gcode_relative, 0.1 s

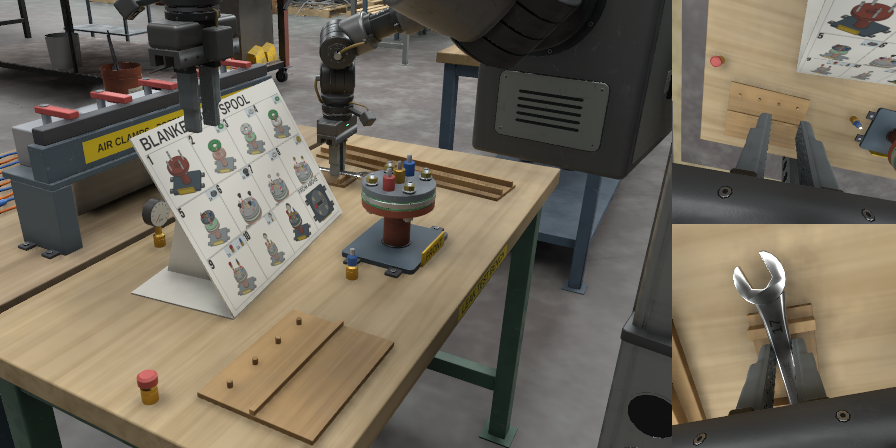R 656 -250 30, 0 0 -100, -20 98 0, 17. L 425 330 318, 0 0 -100, 16 -99 0, 24. Base. Camera -185 849 541, 55 -72 -42, -79 -61 0

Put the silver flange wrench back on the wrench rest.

T1 G91 G1 X0.0 Y0.0 Z0.0 A0.0 B0.0 C0.0 S0.4
T2 G91 G1 X-1.0 Y3.7 Z-5.0
